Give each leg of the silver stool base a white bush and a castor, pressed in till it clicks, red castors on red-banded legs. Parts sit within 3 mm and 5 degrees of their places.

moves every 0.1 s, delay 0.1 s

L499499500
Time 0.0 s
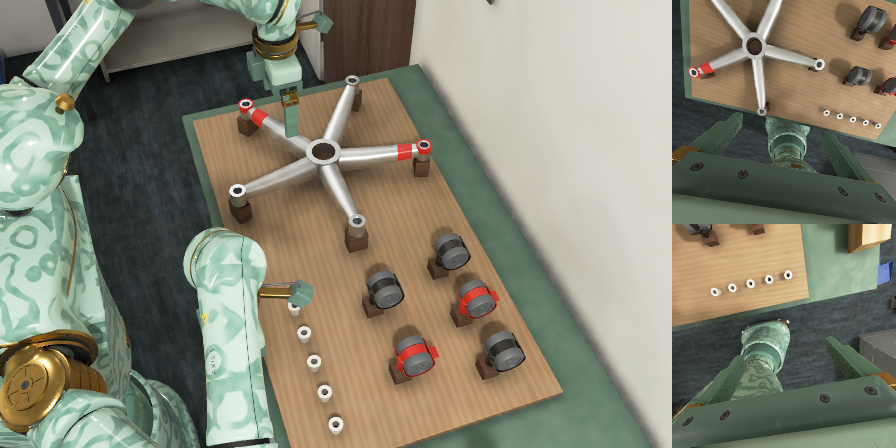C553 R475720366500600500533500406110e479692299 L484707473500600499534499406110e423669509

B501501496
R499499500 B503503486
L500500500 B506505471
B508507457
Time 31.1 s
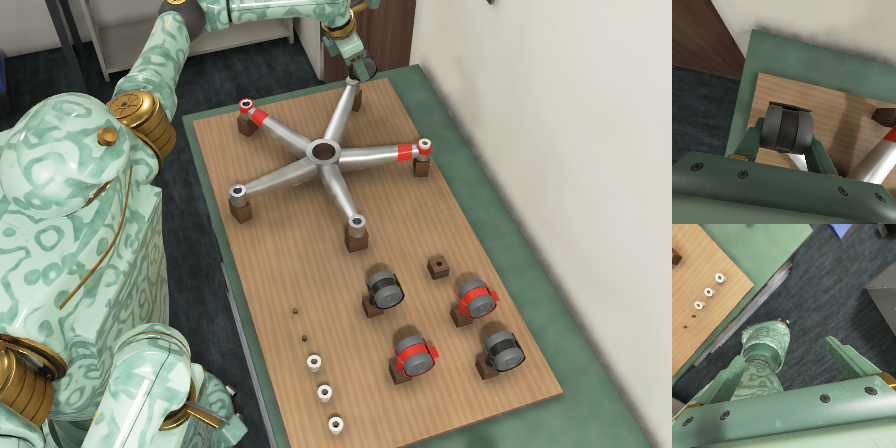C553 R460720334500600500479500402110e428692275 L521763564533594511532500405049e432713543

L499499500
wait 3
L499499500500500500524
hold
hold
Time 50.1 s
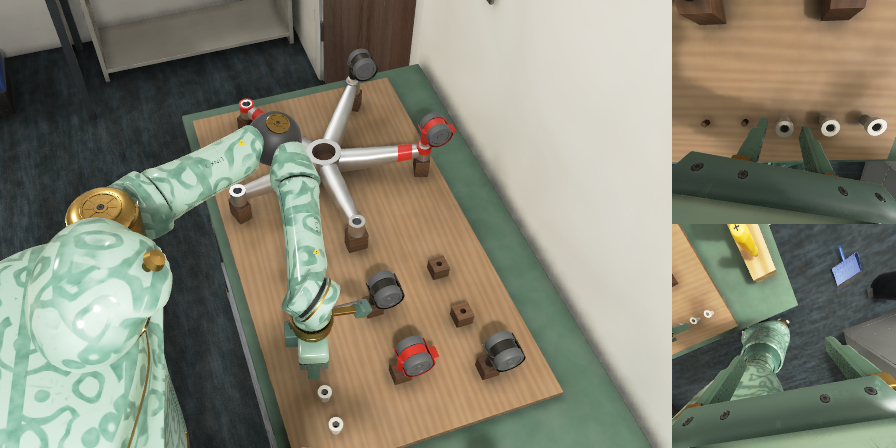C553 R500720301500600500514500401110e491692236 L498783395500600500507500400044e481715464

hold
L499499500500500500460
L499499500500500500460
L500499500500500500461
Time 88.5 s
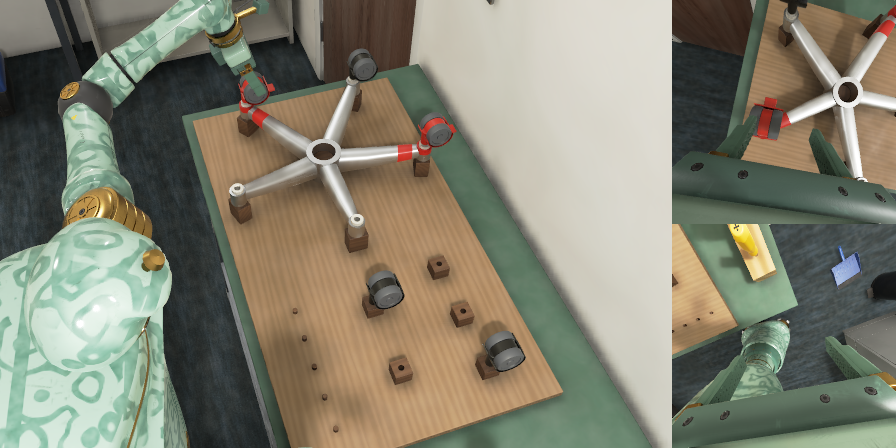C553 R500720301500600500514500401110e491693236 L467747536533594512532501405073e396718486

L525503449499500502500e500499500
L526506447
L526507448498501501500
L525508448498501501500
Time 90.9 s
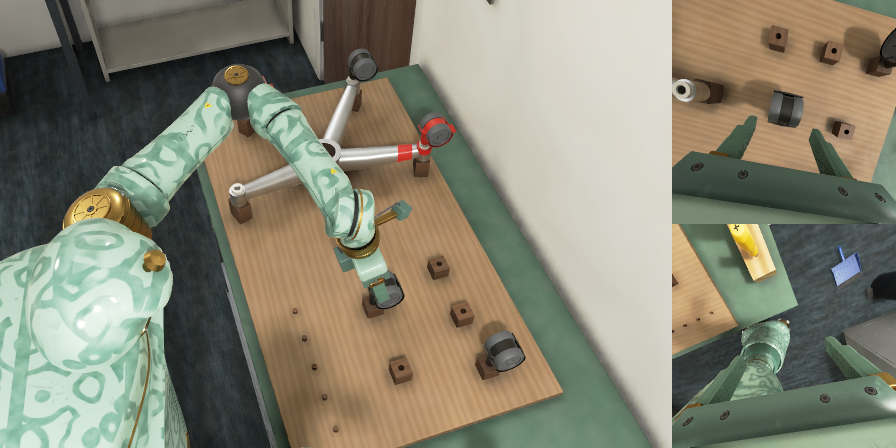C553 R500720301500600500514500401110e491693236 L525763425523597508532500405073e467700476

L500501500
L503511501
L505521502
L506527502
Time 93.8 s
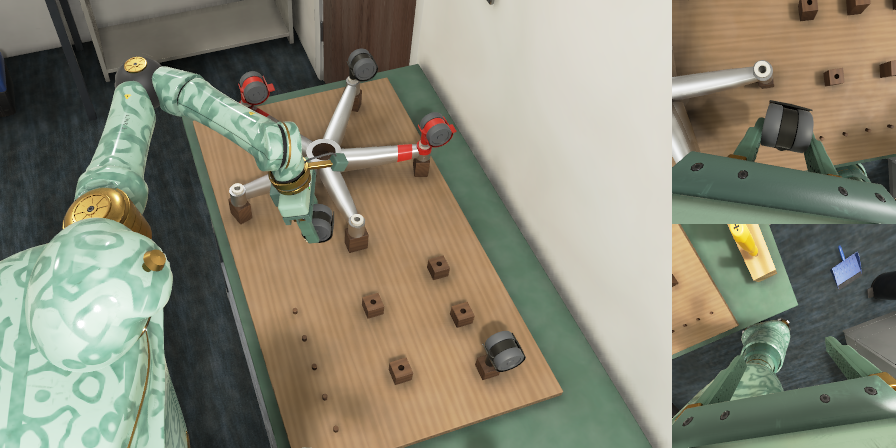C553 R500720301500600500514500401110e491693236 L498759451527596498495499400049e422709491

L458490534501515500500e442516490
L458491534501516500500e446518486
L458491534500516500500e451519482
L458491535500513500500e458517481
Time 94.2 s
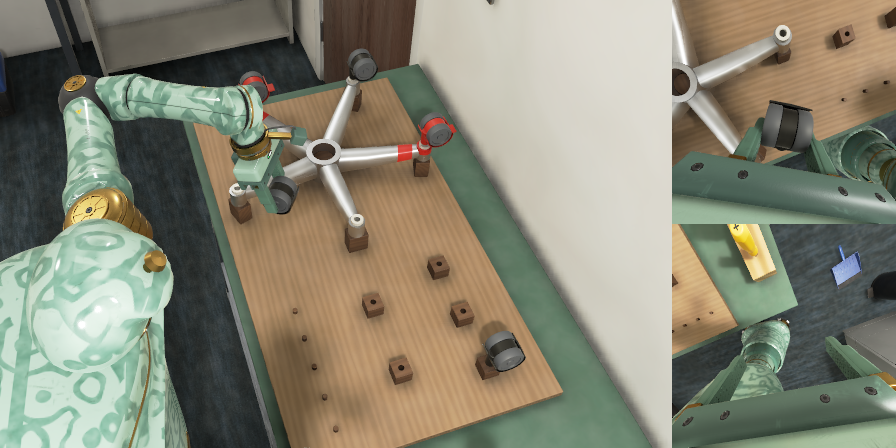C553 R500720301500600500514500401110e491693236 L479755466526596492470500405049e397715487

L460491533500510501500e465514482
L469493526
L479495518500502501500
L489498509
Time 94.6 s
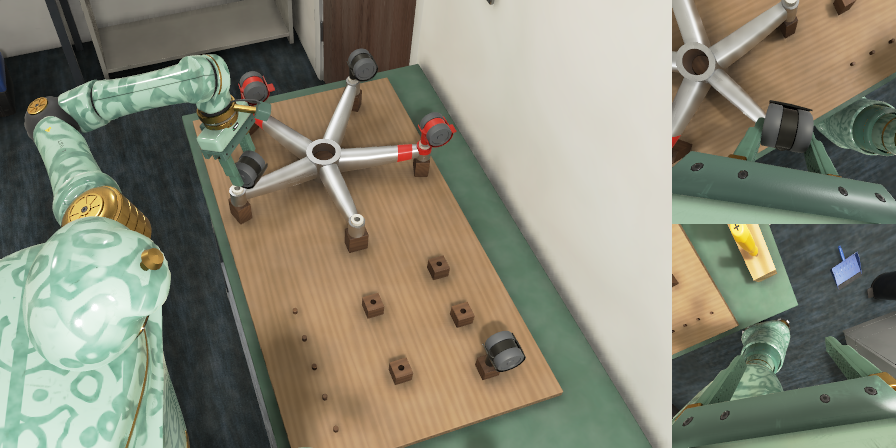C553 R500720301500600500514500401110e491692236 L464751478525596489459500409049e382721479

hold
hold
hold
L500505501
L500510501
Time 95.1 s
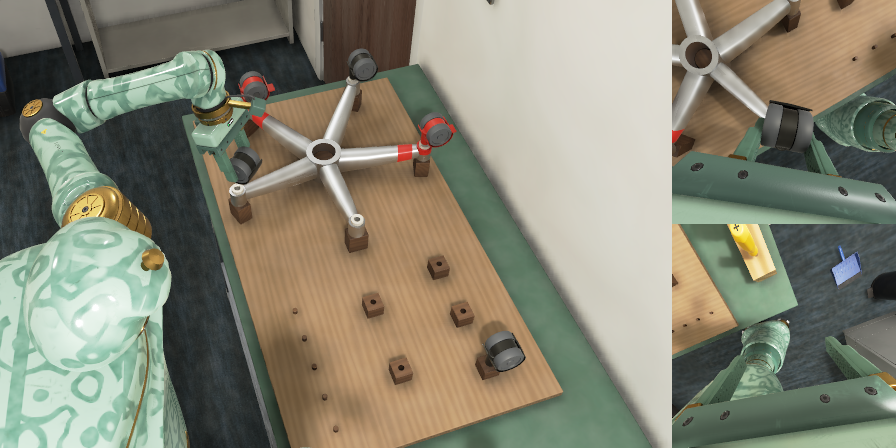C553 R500720301500600500514500401110e491692236 L462751480525596489459500409049e381721478

L500512501
L500511500
L500510500
L499510500
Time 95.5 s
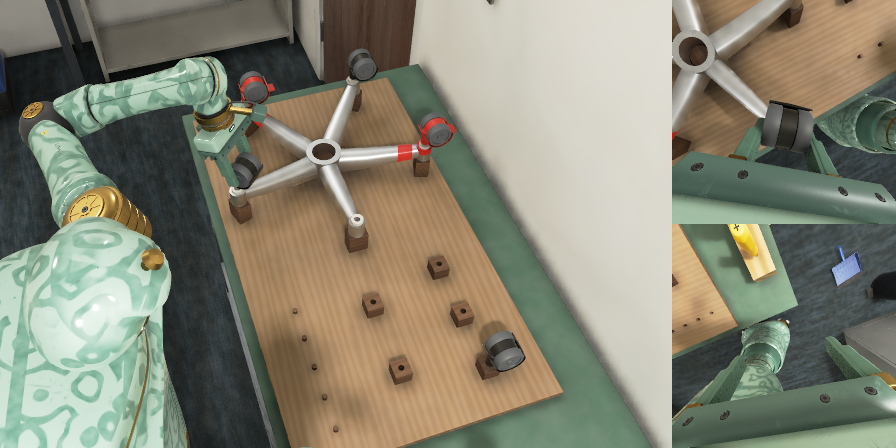C553 R500720301500600500514500401110e491692236 L463756480524596489459500409049e380723477

L499510499e497508497
L499511500
L500511500
L500510500
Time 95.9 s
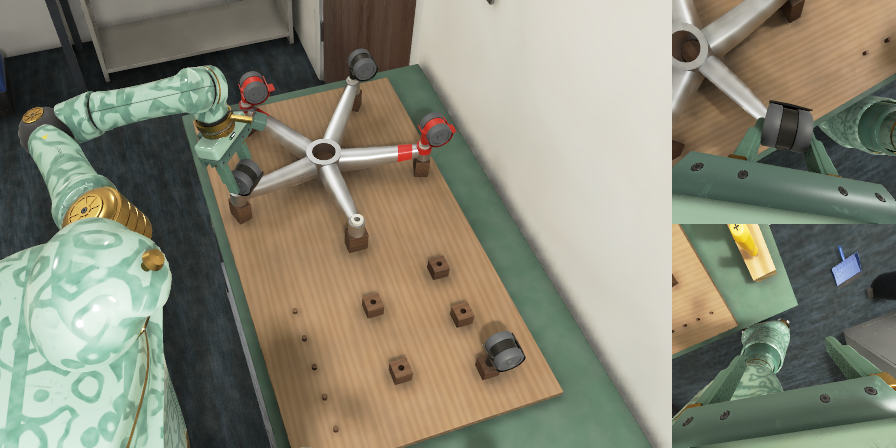C553 R500720301500600500514500401110e491693236 L462760480525596489459500409049e379725476

L500510500500500499500
L500512500
L500513500
hold
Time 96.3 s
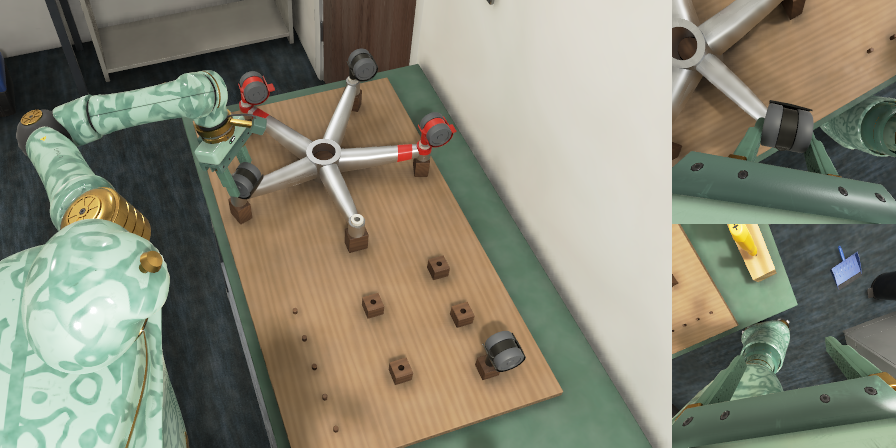C553 R500720301500600500514500401110e491693236 L462762480525596490459501409049e379726476

hold
L501505500
L501500500e501503500
L501499500
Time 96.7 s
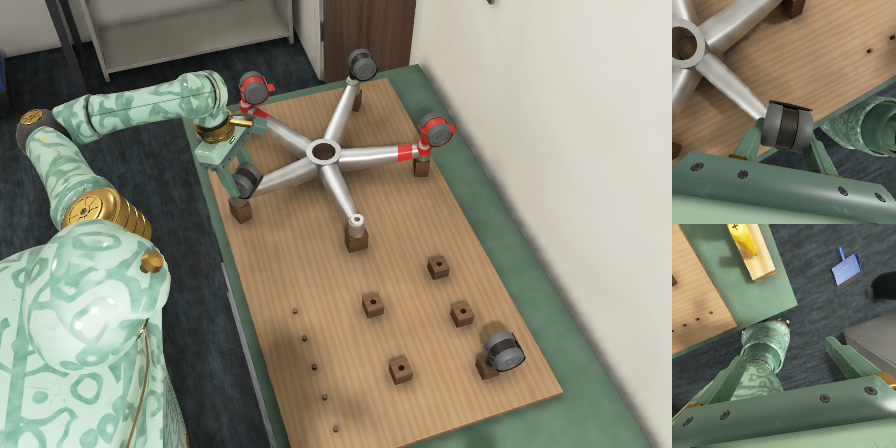C553 R500720301500600500514500401110e491693236 L462762480525596489459501409049e379726476

hold
hold
hold
L500500500500500500500
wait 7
L500500500500500500524
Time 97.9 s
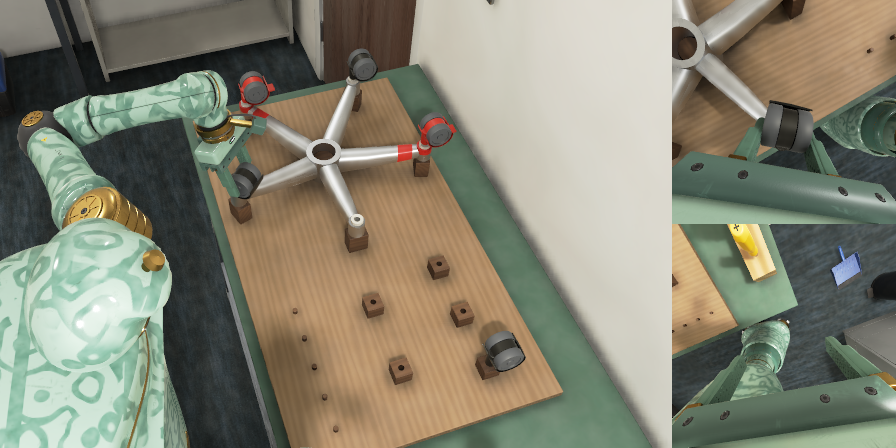C553 R500720301500600500514500401110e491693236 L462762480525596489459501409049e379726476

hold
hold
hold
hold
L500492500
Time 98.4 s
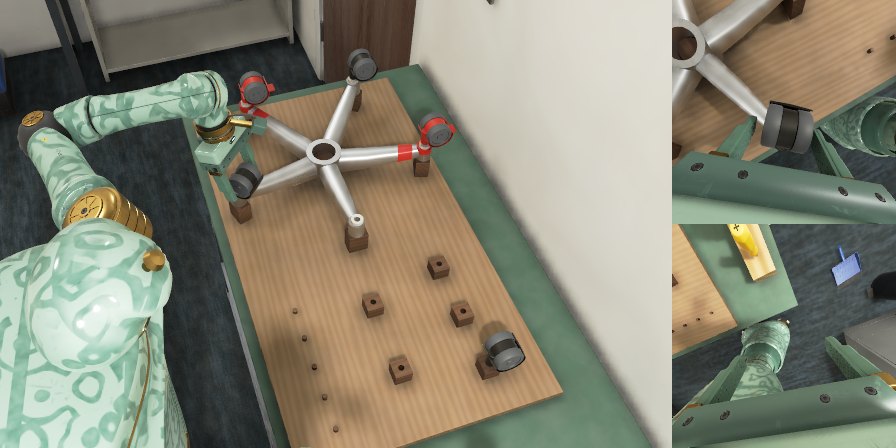C553 R500720301500600500514500401110e491693236 L462762480525596489459501409073e379726476

L500480500
L502470498
L505466496e511487510
L513473490499499500500
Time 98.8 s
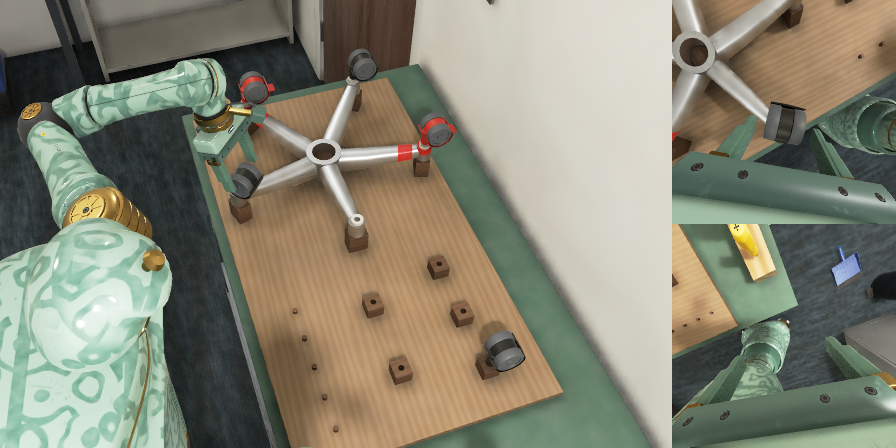C553 R500720301500600500514500401110e491693236 L463753479525596490459501409073e380723477

L523484482499497499500
L533495473500494498500
L540502468500492497500
L543505466500491497500
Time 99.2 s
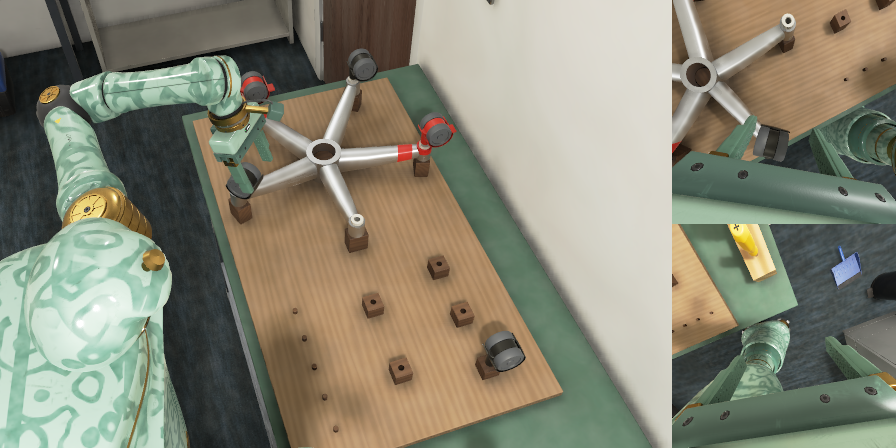C553 R500720301500600500514500401110e491693236 L474748471527596491465501406073e388718483

L543506466500490497500
L543506465500490496500
L543506465499490496500
L543506465499491496500
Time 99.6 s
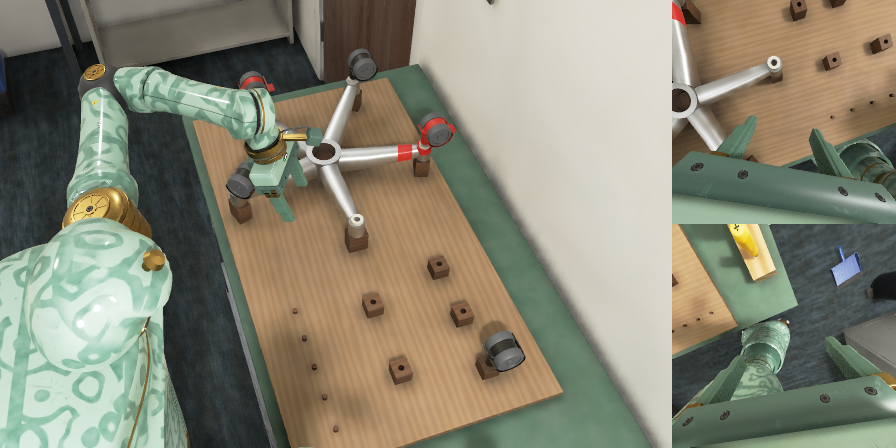C553 R500720301500600499514499401110e491693236 L492751457532595495478502402073e406711489

L544506465500491496500
L544507466500490496500e562486496
L543506466500490496500e560487491
L543505467500490496500e559489486
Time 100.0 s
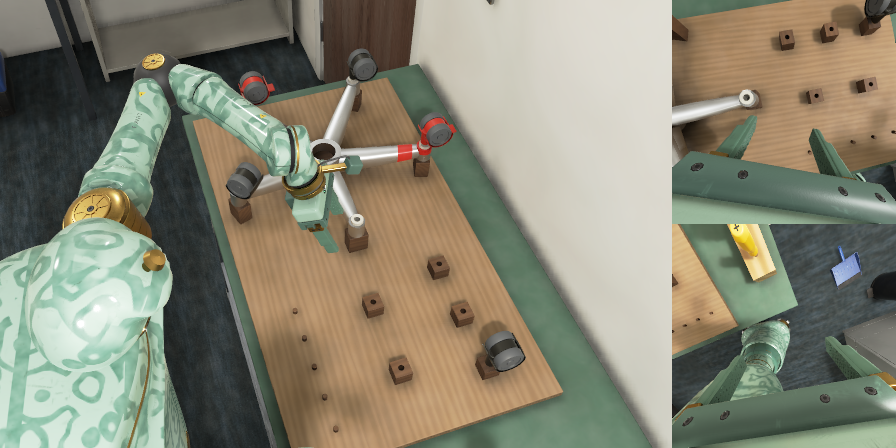C553 R500720301500600499514499401110e491693236 L510754443536593499492502400073e431706490

L543506466500490496500e559493481
L543506466500490496500e556494477
L543506466500491496500e553493472
L544505466500491496500e550496469
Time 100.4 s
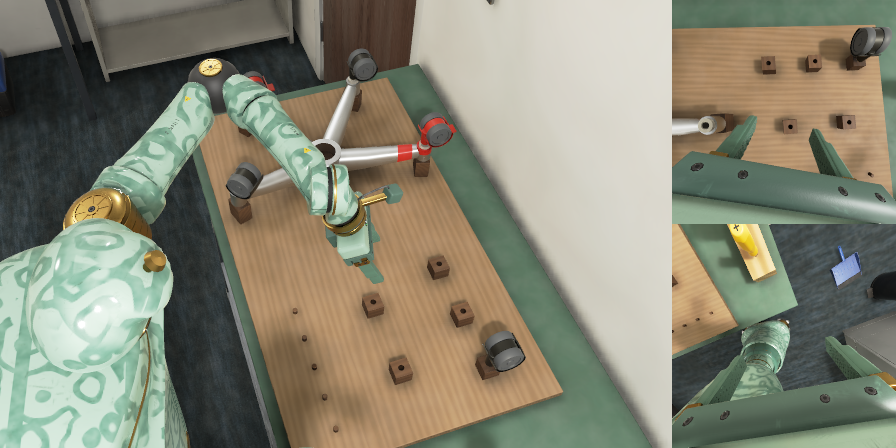C553 R500720301500600499514499401110e491693236 L528756429540592504506502400073e456703483

L544506466500490496500e548498465
L544507466500490496500
L544505467500490496500
L543505467500491496500
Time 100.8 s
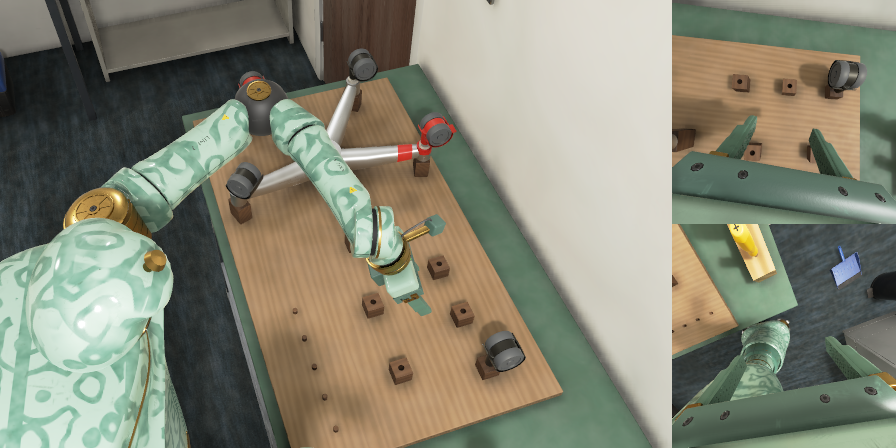C553 R500720301500600499514499401110e491693236 L546759415543590510520501402073e476701469

L543505467500491496500
L543506467500493496500
L542506467500496497500
L535506472500498498500
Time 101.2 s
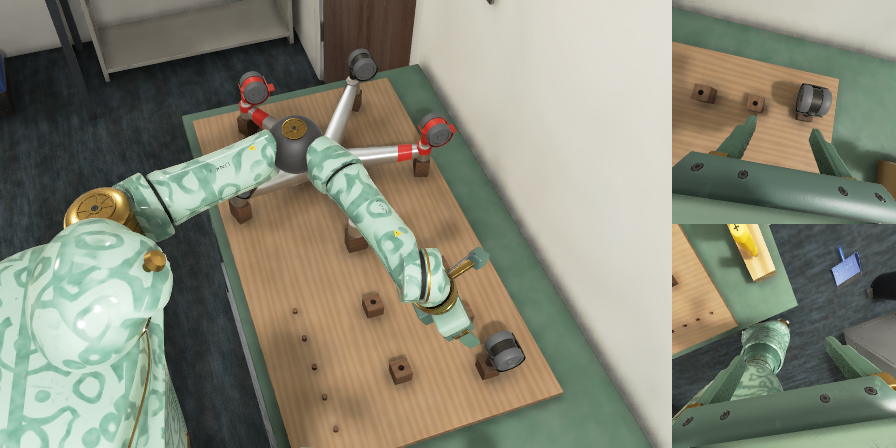C553 R500720301500600499514499401110e491693236 L563762401545588515531500405073e491703450

L526506480
L515504490
L506501497
hold
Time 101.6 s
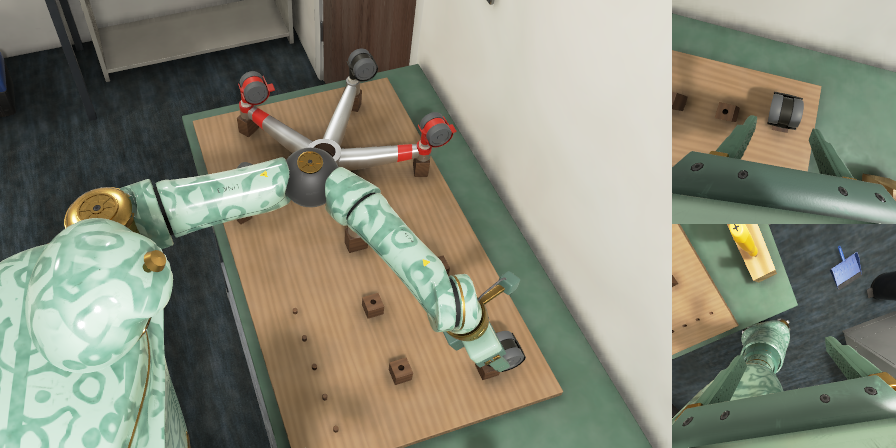C553 R500720301500600500514500401110e491693236 L573764393545588515532500405073e497707436

hold
L500500501
L500500501
L503506502
L509516504
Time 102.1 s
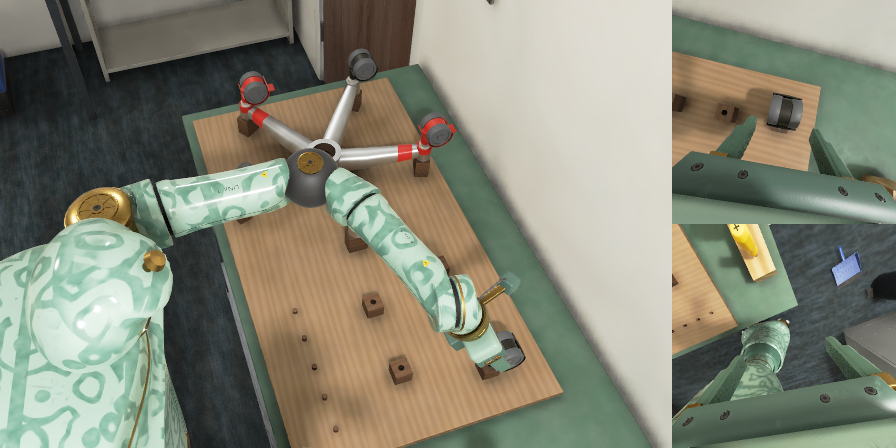C553 R500720301500600500514500401110e491693236 L573764393546588515532500405073e497707436

L512523505
L513524504
L511520503
L508516503
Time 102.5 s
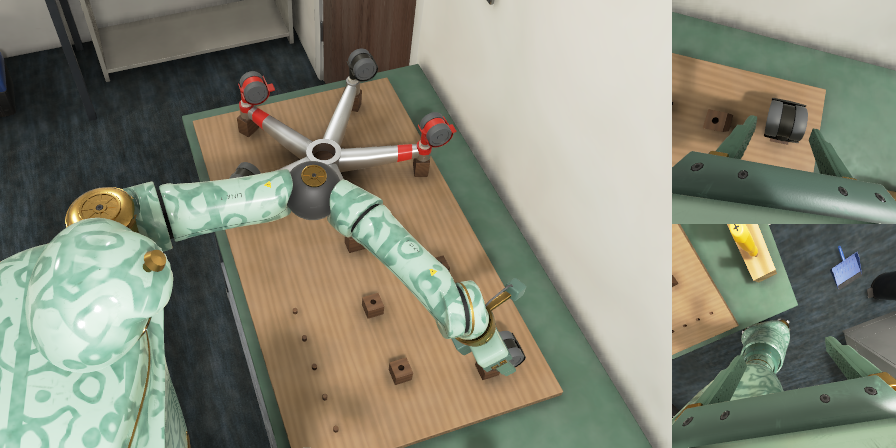C553 R500720301500600500514500401110e491693236 L577773395545588515532500405073e498713433

L505512502
L503506501
L501502501
hold
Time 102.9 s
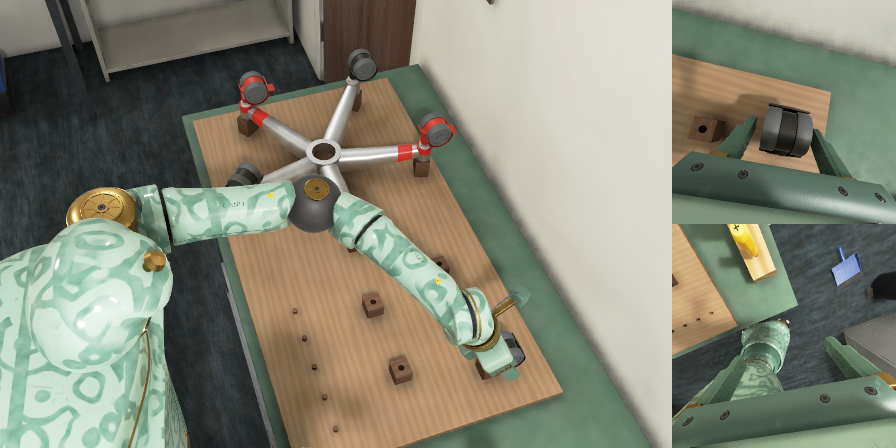C553 R500720301500600500514500401110e491693236 L580778396546588515532500405073e498717431

hold
L500499500500500500460
L500499500500500500460
L499499500500500500460
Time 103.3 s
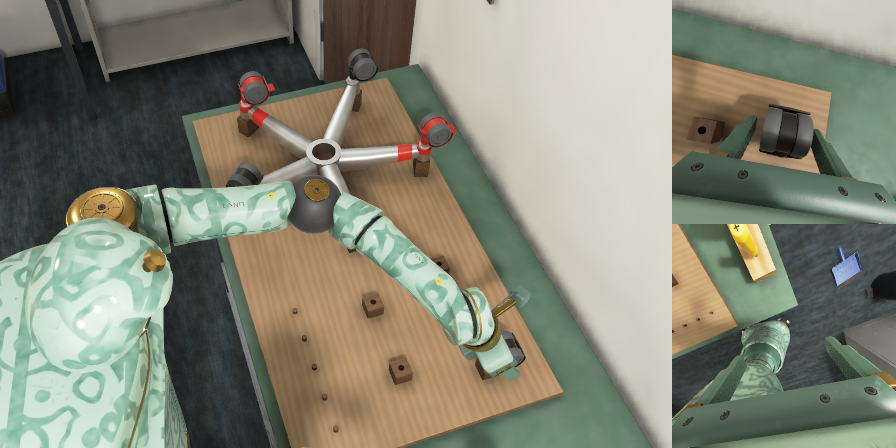C553 R500720301500600500514500401110e491693236 L580778396546588515532500405059e498717431

L499500500500500500460
L499497500500500500490
L499486500500500500490
L498475502500500500490e500483505
L493470507
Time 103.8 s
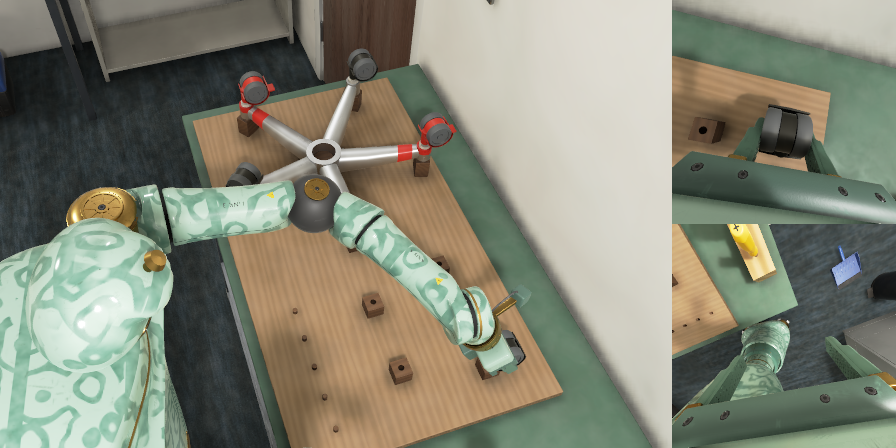C553 R500720301500600500514500401110e491693236 L580776396546588515532500405049e498716431

L486473515
L478478527
L471485537
L465489542
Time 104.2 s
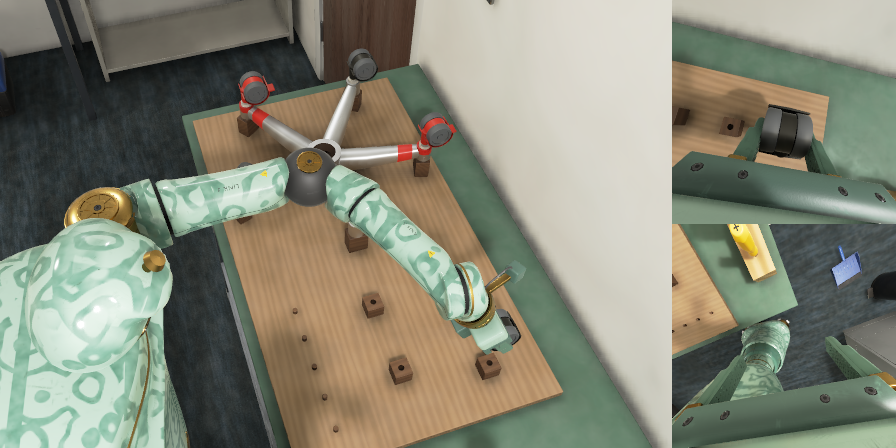C553 R500720301500600500514500401110e491693236 L575766402546587515532500405049e495708440

L463490543501499500500
L464490544
L464490544
L464491544500500500500
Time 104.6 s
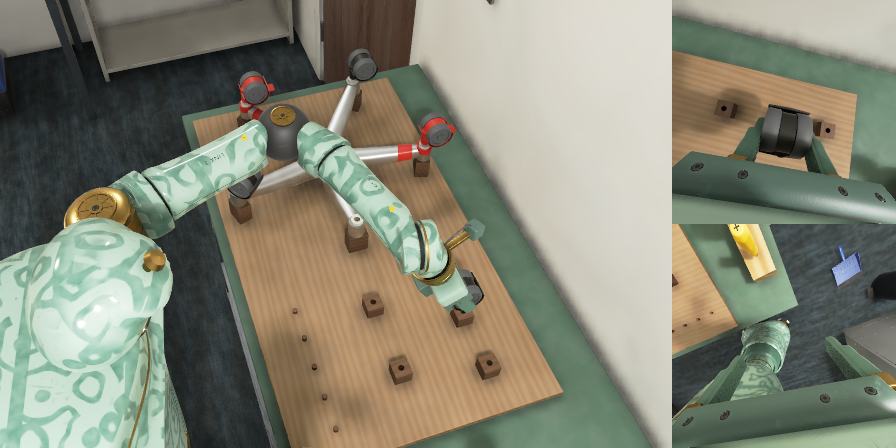C553 R500720301500600500514500401110e491693236 L563762417547587516532500405049e484705461

L464490543e459495538
L463490544e455496536
L463490544e453498532
L463490544501500500500
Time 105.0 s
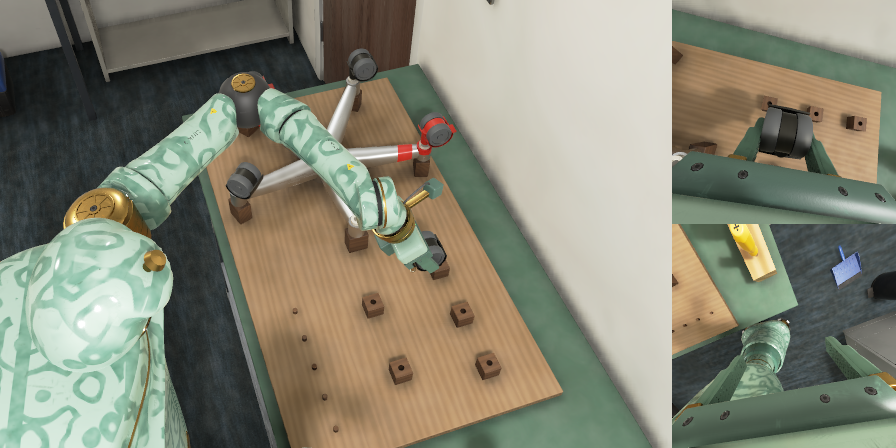C553 R500720301500600500514500401110e491693236 L546757437547587516532500405049e467703477

L464490544
L465491542500500500500
L467491540
L474492532
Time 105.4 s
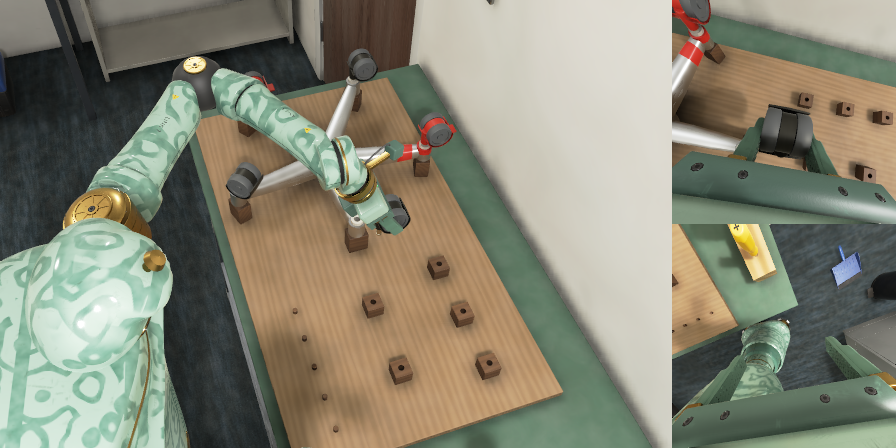C553 R500720301500600500514500401110e491693236 L531754455548586516532500405049e446705487

L483494521
L492498510
hold
hold
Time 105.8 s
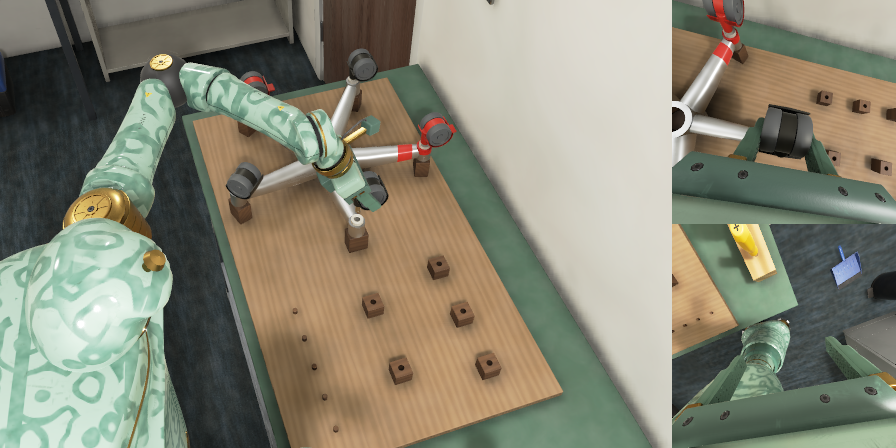C553 R500720301500600500514500401110e491693236 L523751464548586516532500405049e434706490

hold
L499504500
L499509499
L500512499
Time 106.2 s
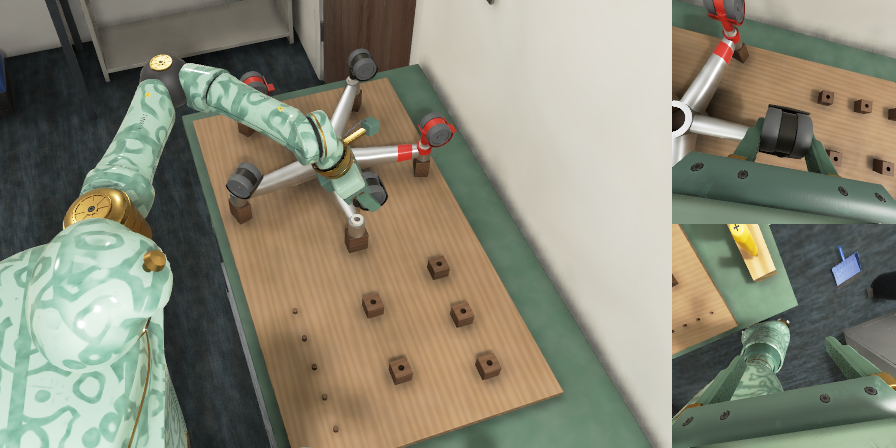C553 R500720301500600500514500401110e491693236 L523753464547586516532500405049e434707490

L500511500
L500510500
L499510500
L499510500
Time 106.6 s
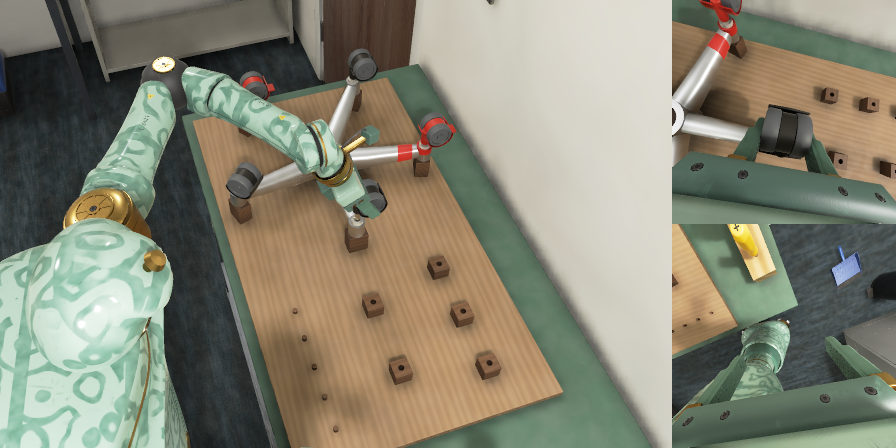C553 R500720301500600500514500401110e491693236 L524758464547586516532501405049e434708490

L499510500
L500510500
L500510500
L499511500
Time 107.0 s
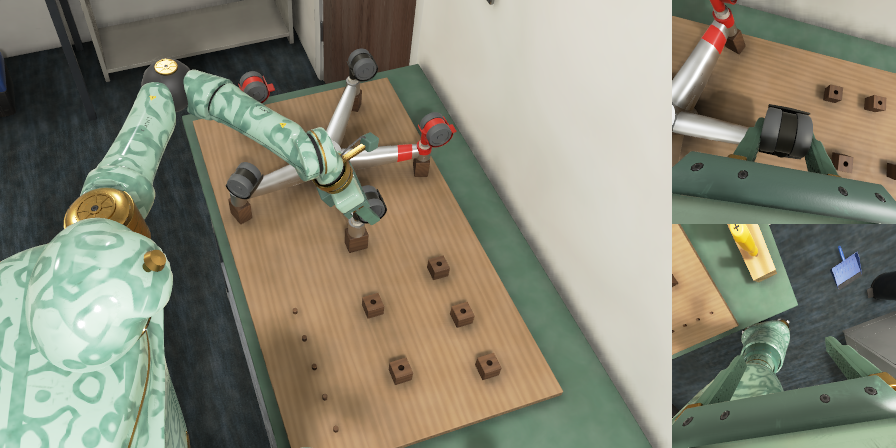C553 R500720301500600500514500401110e491693236 L524762464547587516532500405049e434709490

L499512500
hold
hold
L500505500
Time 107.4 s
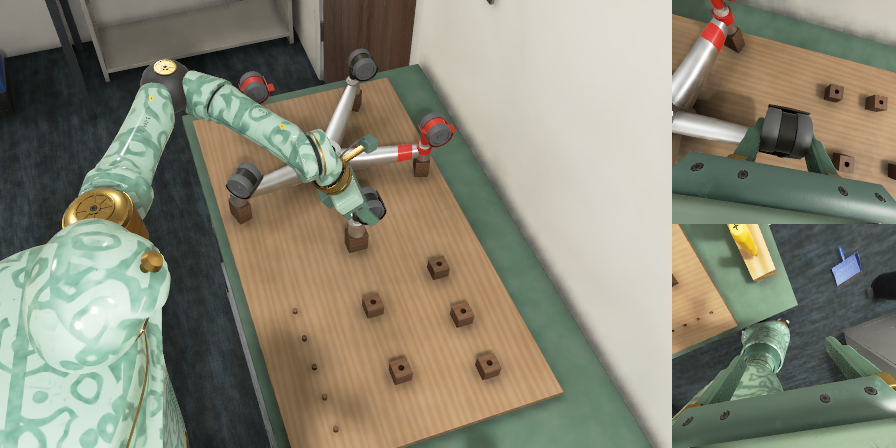C553 R500720301500600500514500401110e491693236 L523763464548586516532500405049e434709490

L500499500
L500498500
hold
hold
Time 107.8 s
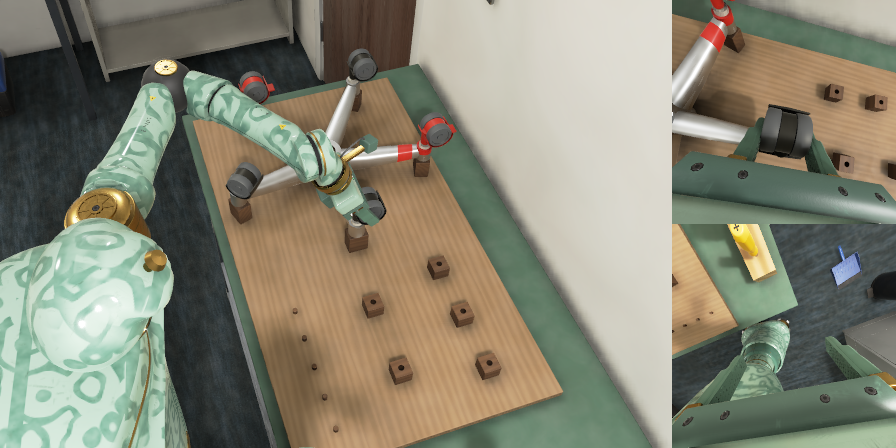C553 R500720301500600500514500401110e491693236 L523763464548586516532500405049e434709490

hold
L500498500500500500524
hold
hold
hold
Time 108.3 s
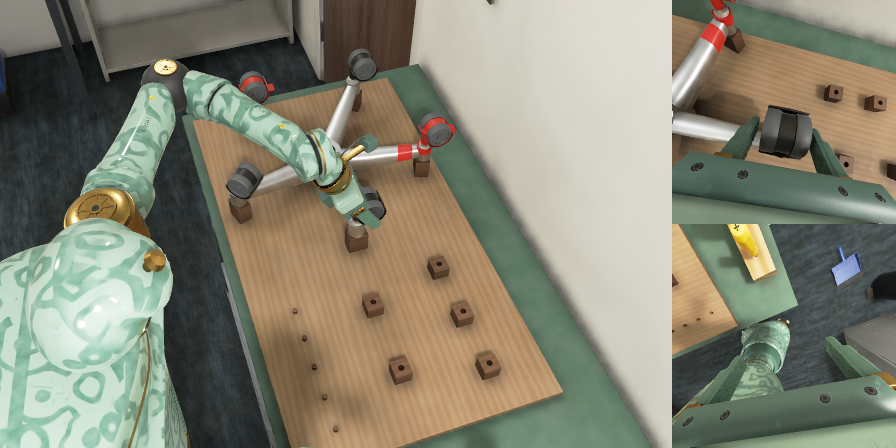C553 R500720301500600500514500401110e491693236 L524762464548586516532500405073e434709490

L499498500500500500537
L499491499
L499481499
L498469499
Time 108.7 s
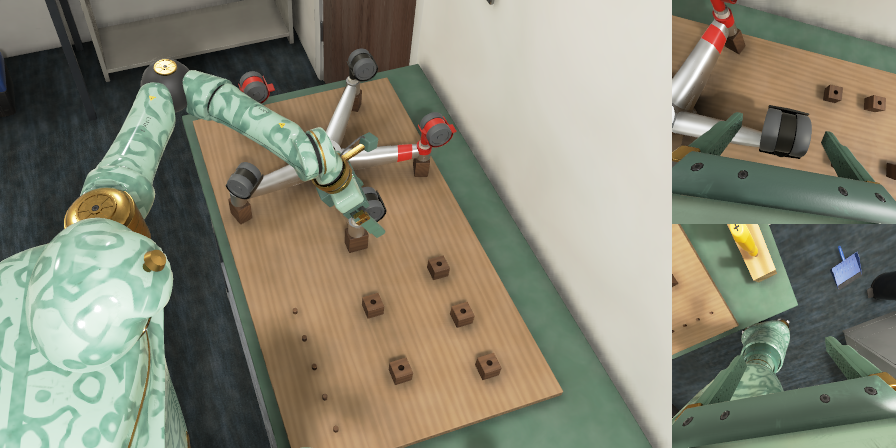C553 R500720301500600500514500401110e491693236 L523761464548586516532500405110e434709490

L495461499e498488500
L490456497
L485456495
L483459494
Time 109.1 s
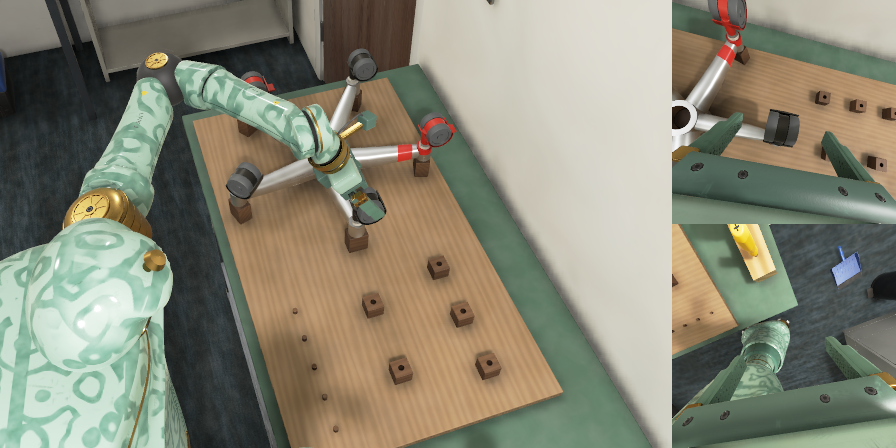C553 R500720301500600500514500401110e491693236 L521746463548586516532500405110e432705490

L484463495
L487471496
L491481497
L495491498
